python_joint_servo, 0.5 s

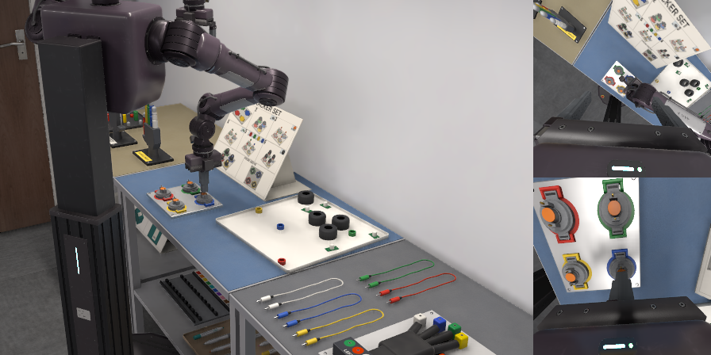R joints 55 35 -98 98 -65 -32 -87, 342 -117 58, 0 0 -100, 82 -58 0, 0. L joints 153 -5 -130 95 -36 58 -164, 440 -49 501, 0 0 -100, 0 -100 0, 110. Torso joints 856. Base. Camera -1491 -1171 971, 84 38 -38, 41 -91 0
right.servo_j([0.952, 0.612, -1.702, 1.719, -1.129, -0.565, -1.512])
right.gripper.move(0.000)
left.servo_j([2.662, -0.080, -2.276, 1.654, -0.625, 1.019, -2.868])
left.gripper.move(0.110)
torso.move(0.856)
base.move(0.000, 0.000, 0.000)

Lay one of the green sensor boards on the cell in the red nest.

right.servo_j([1.002, 0.823, -1.669, 1.807, -1.130, -0.486, -1.611])
right.gripper.move(0.024)
